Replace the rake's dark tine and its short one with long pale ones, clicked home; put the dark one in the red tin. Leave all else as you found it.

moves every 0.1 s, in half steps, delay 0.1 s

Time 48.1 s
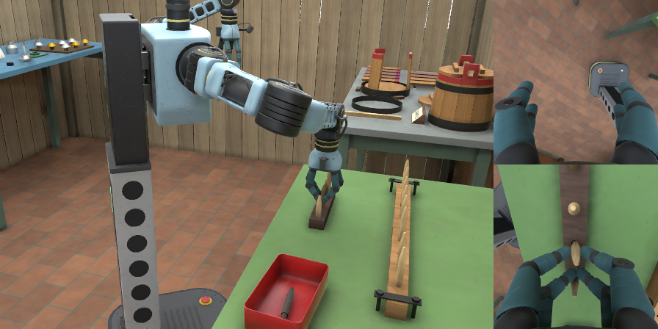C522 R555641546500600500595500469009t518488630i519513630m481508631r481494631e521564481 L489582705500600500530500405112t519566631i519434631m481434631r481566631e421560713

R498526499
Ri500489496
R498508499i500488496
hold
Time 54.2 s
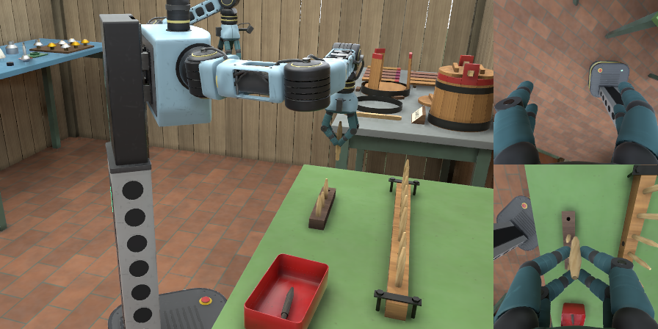C522 R567606560500600501595500469009t518487631i519512631m481508628r481495628e533554493 L489582706500600500530500405112t519566631i519434631m481434631r481566631e421561714

R542498355
R542500355
R540502354
R540502354
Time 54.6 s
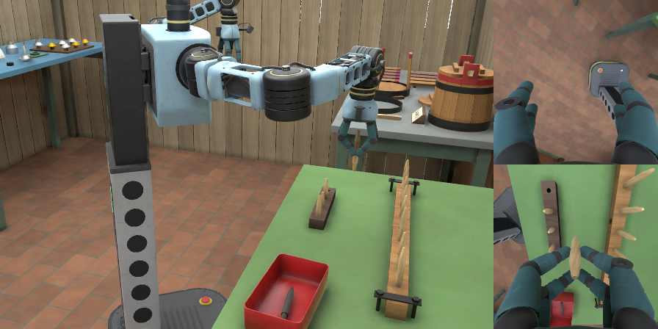C522 R574605537500600501595500469009t518487631i519512631m481508628r481495628e522556482 L489582705500600500530500405112t519566631i519434631m481434631r481566631e421561714

R542500355
R542500355
R542500355
R540502354
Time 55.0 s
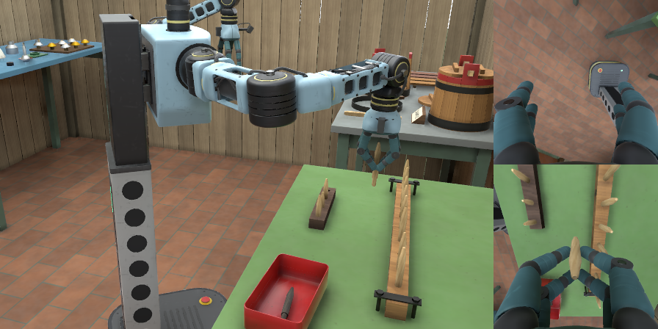C522 R581605514500600501595501469009t518487631i519512631m481508628r481495628e515557477 L489582705500600500530500405112t519566631i519434631m481434631r481566631e421561714

R541506357
R538514362
R530534386
R521558422
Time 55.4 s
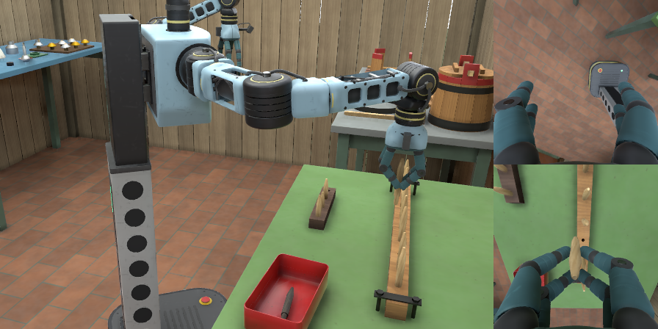C522 R588607492499600502595501469009t518487631i519512631m481508628r481495628e513558476 L489582705500600500530500405112t519566631i519434631m481434631r481566631e421561714

R511578458
R504588481
R500582493
R497568498
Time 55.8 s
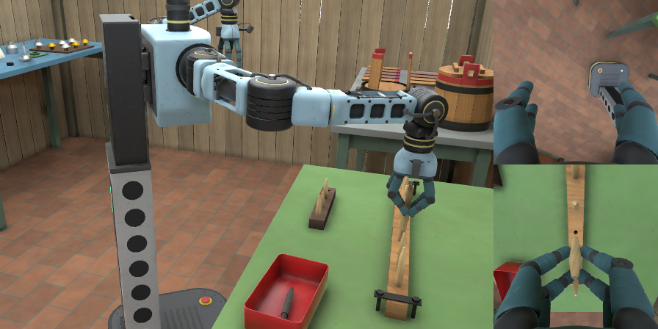C522 R590619484499600501595501469009t518487631i519512631m481508628r481495628e514559477 L489582705500600500530500405112t519566631i519434631m481434631r481566631e421561714

R497546498
R497524501
hold
hold
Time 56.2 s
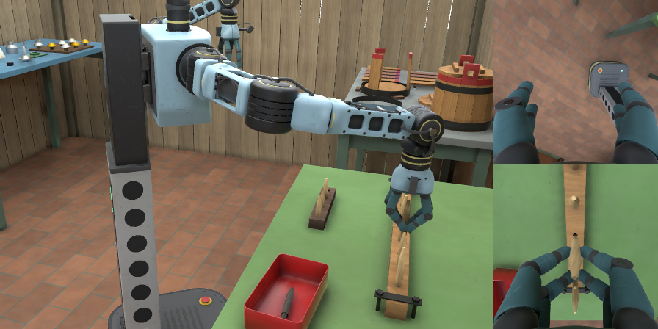C522 R590627484500600500595500469009t518487631i519512631m481508628r481495628e515561477 L489582705500600500530500405112t519566631i519434631m481434631r481566631e421561714

hold
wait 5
R497510501t500508497i500489496
R496522502
R496528502
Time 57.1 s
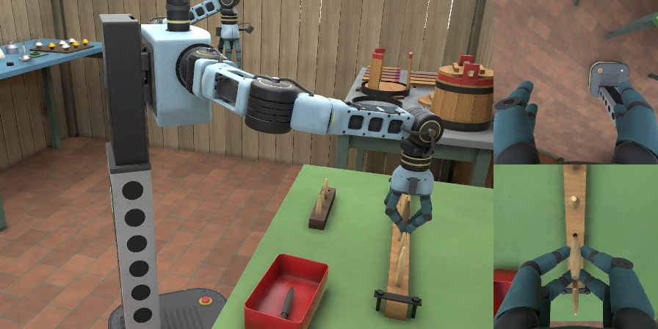C522 R590627484500600500595500469009t518487630i519513631m481508628r481495628e515561477 L489582705500600500530500405112t519566631i519434631m481434631r481566631e421561714

R497528501
R498524499
R498520499
R497514501
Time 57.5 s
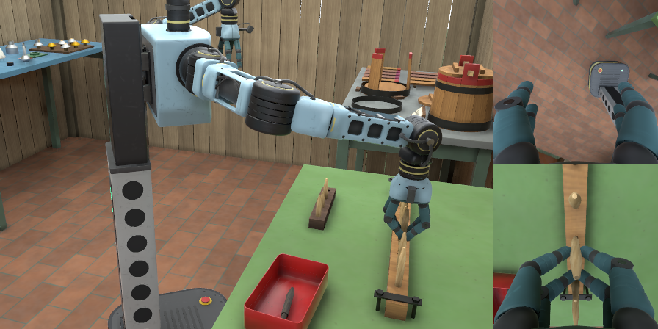C522 R590632484500600500595500469009t518488630i519513631m481508628r481495628e515561477 L489582705500600500530500405112t519566631i519434631m481434631r481566631e421561714

hold
hold
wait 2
R497506501
R497514501
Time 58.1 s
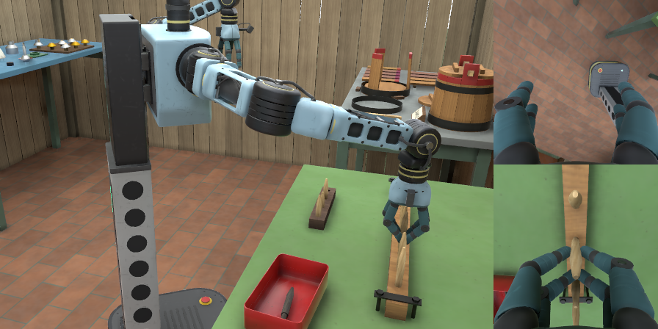C522 R590634484500600500595500469009t518487630i519513631m481508628r481495628e515562478 L489582705500600500530500405112t519566631i519434631m481434631r481566631e421561714

R497520501
R497520501
hold
R498506499
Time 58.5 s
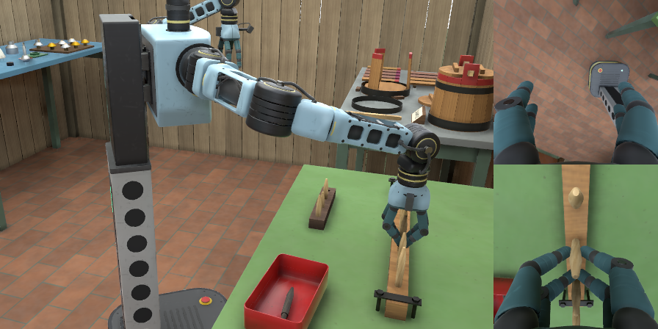C522 R590636484500600500595500469009t518487630i519513631m481508628r481495628e516562478 L489582705500600500530500405112t519566631i519434631m481434631r481566631e421561714

hold
hold
hold
Rt500504499i500494498m500498499r500502499
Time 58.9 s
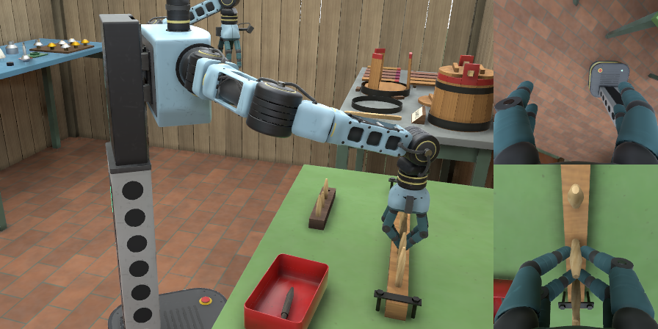C522 R590637484500600500595500469009t518487630i519513631m481508628r481495628e516562478 L489582705500600500530500405112t519566631i519434631m481434631r481566631e421561714

Rt500501500i500501500m500501500r500501500
Rt500498500i500502500m500502500r500498500
Rt500496500i500504500m500504500r500496500
Rt500496500r500496500
Rr500494501
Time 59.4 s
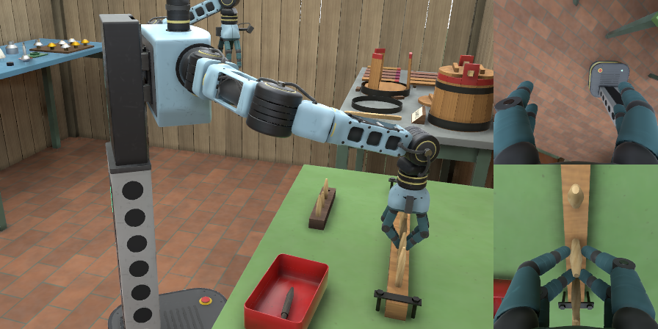C522 R590637484500600500595500469015t518485631i519516631m481511628r481493628e516562478 L489582705500600500530500405112t519566631i519434631m481434631r481566631e421561714

Ri500502500m500504502r500493502
Rt500499500m500505502r500493502
R497494501t500499500m500505502r500494502
R497484501m500504501
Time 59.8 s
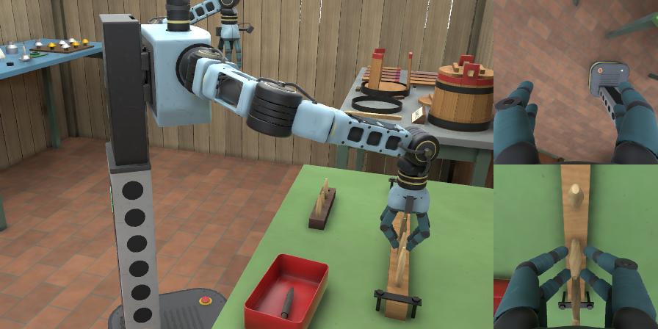C522 R590637484500600500595500469019t518482631i519518631m481515630r481486630e516562478 L489582705500600500530500405112t519566631i519434631m481434631r481566631e421561714

R497468501r500497501
R498448499
R500434500
R497428501
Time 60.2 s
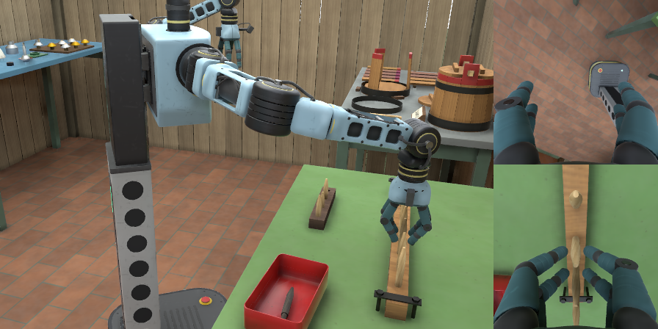C522 R590632484500600500595500469020t518482631i519518631m481518631r481482631e515562477 L489582705500600500530500405112t519566631i519434631m481434631r481566631e421561714

R497436501
R497450501
R500468500
hold
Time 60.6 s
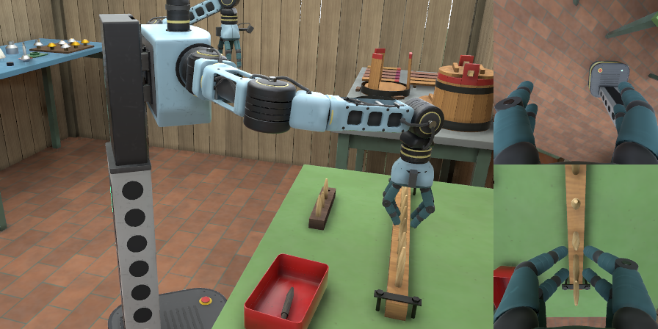C522 R590622484500600500595500469020t518482631i519518631m481518631r481482631e514560476 L489582705500600500530500405112t519566631i519434631m481434631r481566631e421561714

R498492499
hold
R497498501
hold
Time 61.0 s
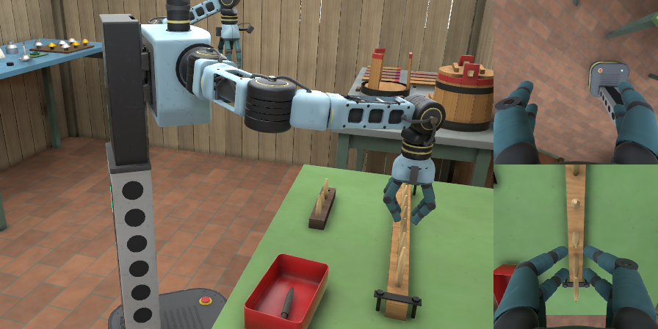C522 R590621484500600500595500469020t518482631i519518631m481518631r481482631e514560477 L489582705500600500530500405112t519566631i519434631m481434631r481566631e421561714

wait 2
R498500499t500504500i500495500m500496500r500505500
R498502499
R498504499t500504500i500495500r500505500
R497506501t500505500i500495500m500496500r500505500
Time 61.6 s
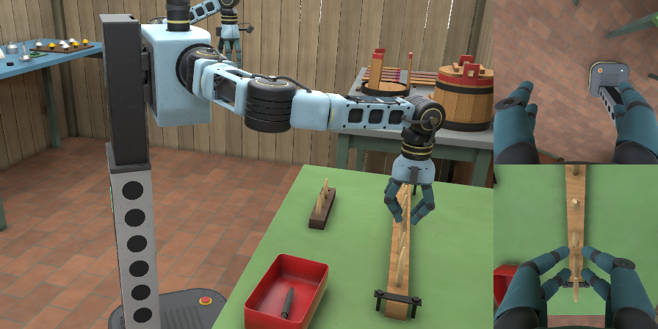C522 R590621484500600500595500469013t518485631i519515631m481515631r481486631e514560477 L489582705500600500530500405112t519566631i519434631m481434631r481566631e421561714

R499506502i500495500m500496500r500505500
R499506502t500505500i500495500r500505500
R498506499t500505500i500495500m500496500r500505500
R498508499t500505500i500495500m500496500r500505500
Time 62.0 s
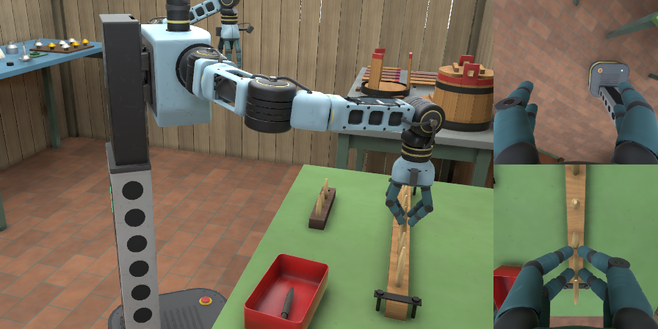C522 R590622484500600500595500469003t518490631i519509631m481511631r481491631e514560477 L489582705500600500530500405112t519566631i519434631m481434631r481566631e421561714

R498512499t500505500i500495500m500496500r500504500
R497516501m500496501
R497518501m500496501
R497522501t500505497i500491495m500492496r500510495
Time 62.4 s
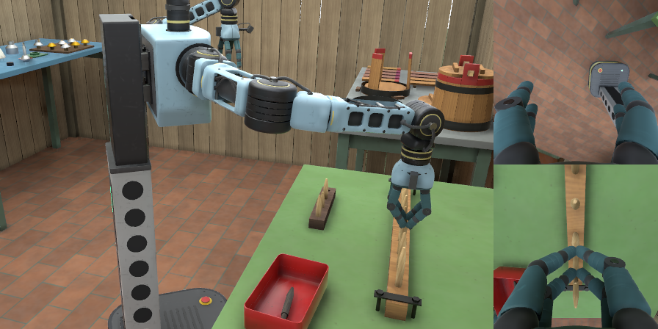C522 R590624484500600501595500469000t518495631i519506632m481508632r481494632e514560477 L489582705500600500530500405112t519566631i519434631m481434631r481566631e421561714

R499528497i500490495r500510495
R500532496i500491496
R499530495
hold
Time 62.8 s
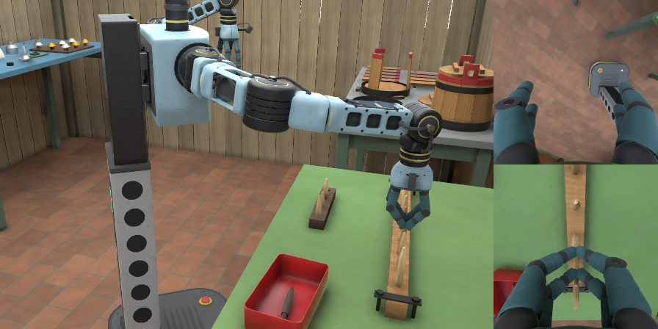C522 R590625485501600501595499469000t518495630i519506630m481507631r481495631e514561477 L488582706500600500530500405112t519566631i519434631m481434631r481566631e421561714

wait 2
R499520497t500502500i500495499m500496499r500504499
R499510497t500500501i500500501m500499500r500499500
R499494497t500498500i500502500m500502500r500498500
R499476497t500496500i500504500m500504500r500496500
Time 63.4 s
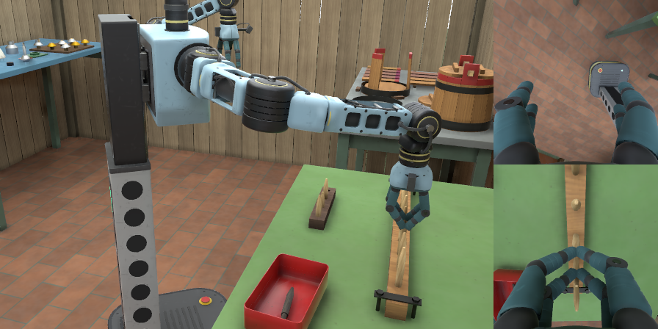C522 R590625485501600502595499469000t518495630i519507630m481508631r481495631e514561477 L488582706500600500530500405112t519566631i519434631m481434631r481566631e421561714

R497450498t500488500i500511500m500510500r500488500
R492426502t500475501i500524500m500522500r500477500
R477414507t500468501i500532500m500531500r500467500
R463414511t500463501i500537500m500538500r500462500
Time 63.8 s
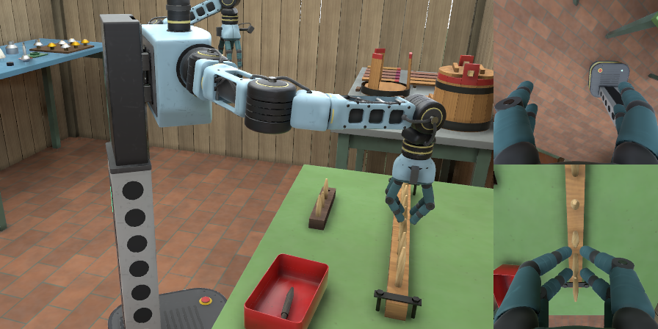C522 R590619484500600501595500469018t518483630i519517631m481517631r481484632e513560476 L489582705500600500530500405112t519566631i519434631m481434631r481566631e421561714

R449422516t500463500i500539500m500536500r500460499
R437434521i500528500m500528499
R428446523t500486499
R426458523i500506499
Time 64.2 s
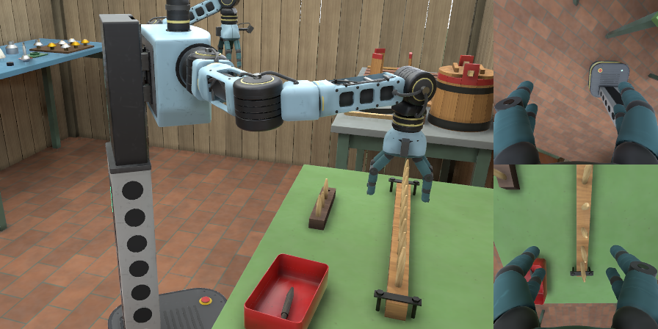C522 R583606486501600500595499469105t518438632i519560632m481558632r481441632e507558473 L489582705500600500530500405112t519566631i519434631m481434631r481566631e421561714

R432466520
R443474518
R457480514e473506491
R471488510
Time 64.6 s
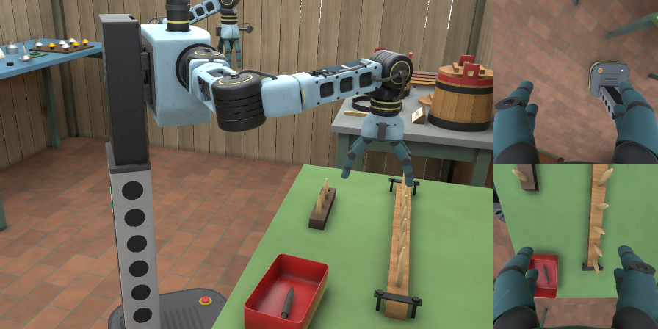C522 R572599490501600500595499469112t518434631i519566631m481566631r481435631e499557470 L489582705500600500530500405112t519566631i519434631m481434631r481566631e421561714

R483494506
hold
R496498500
hold
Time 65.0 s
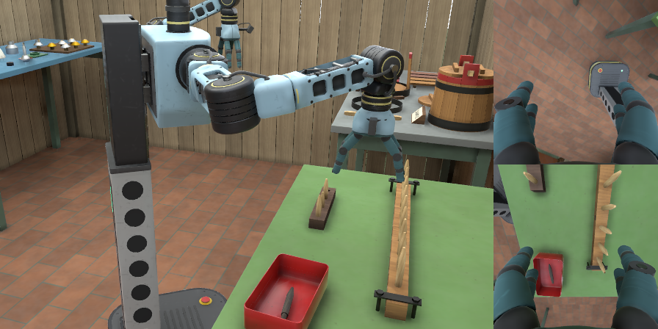C522 R569598491500600500595500469112t518434631i519566631m481566631r481435631e496558470 L489582705500600500530500405112t519566631i519434631m481434631r481566631e421561714

hold
hold
hold
hold
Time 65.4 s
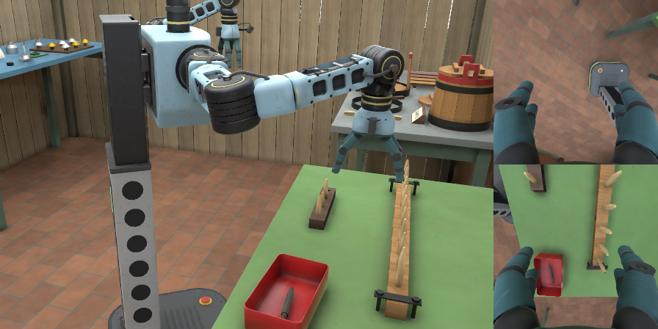C522 R568598491500600500595500469112t518434631i519566631m481566631r481435631e497558470 L489582705500600500530500405112t519566631i519434631m481434631r481566631e421561714

hold
hold
hold
hold
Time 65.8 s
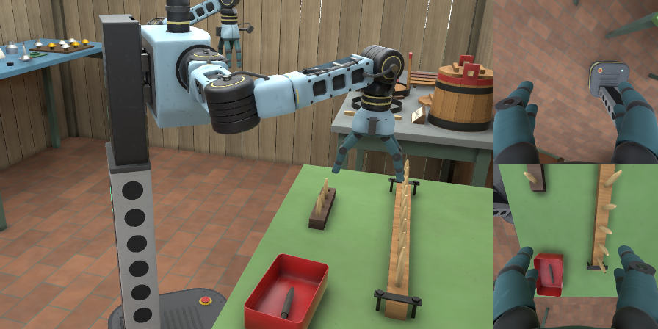C522 R568598491500600500595500469112t518434631i519566631m481566631r481435631e496558470 L489582705500600500530500405112t519566631i519434631m481434631r481566631e421561714

done
